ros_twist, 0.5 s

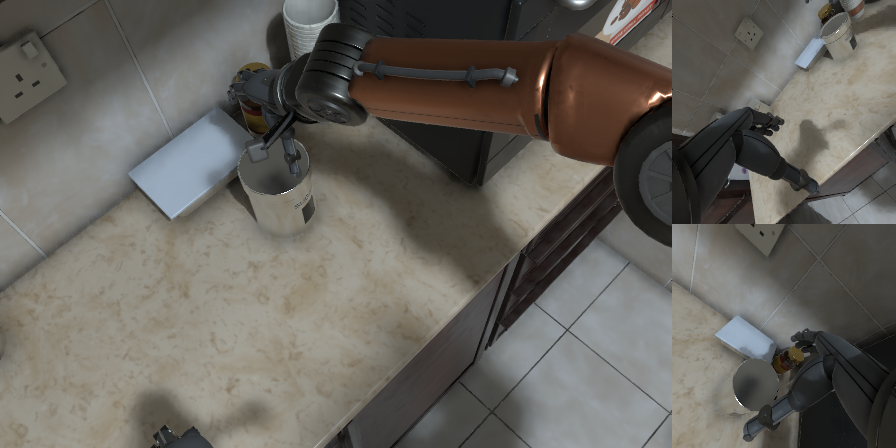R 732 -130 206, 9 16 -98, 99 -15 6, 81, tips 13 -25 95, 18 104 95, 3 104 96, -10 105 93. L 462 147 235, 0 0 -100, -100 0 0, 81, tips 13 10 103, 18 -89 104, 3 -89 105, -11 -90 102. Camera 302 100 825, 40 -29 -87, -69 -72 -8

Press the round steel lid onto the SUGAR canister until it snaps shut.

right_twist: {linear: {x: -0.007, y: 0.001, z: 0.012}, angular: {x: 0.00, y: 0.00, z: 0.00}}
right_gripper: {position: 0.081}
right_thumb: {thumb_x: 0.000, thumb_y: 0.000, thumb_z: 0.000}
right_index: {index_x: 0.000, index_y: 0.000, index_z: 0.000}
right_middle: {middle_x: 0.000, middle_y: 0.000, middle_z: 0.000}
right_ring: {ring_x: 0.000, ring_y: 0.000, ring_z: 0.000}
left_twist: {linear: {x: 0.000, y: 0.000, z: 0.000}, angular: {x: 0.00, y: 0.00, z: 0.00}}
left_gripper: {position: 0.081}
left_thumb: {thumb_x: 0.000, thumb_y: 0.000, thumb_z: 0.000}
left_index: {index_x: 0.000, index_y: 0.000, index_z: 0.000}
left_middle: {middle_x: 0.000, middle_y: 0.000, middle_z: 0.000}
left_ring: {ring_x: 0.000, ring_y: 0.000, ring_z: 0.000}
